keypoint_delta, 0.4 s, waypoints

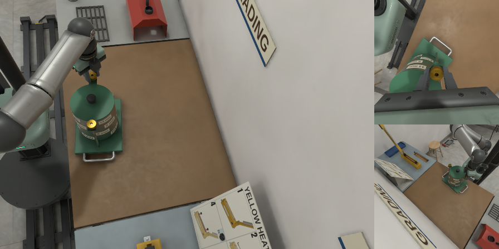R -222 933 659, 0 100 0, 66 0 75, 29. Base. Camera 1149, 12 88 46, 99 -13 0

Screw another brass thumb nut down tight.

R500500501512500537488500460 B500500500
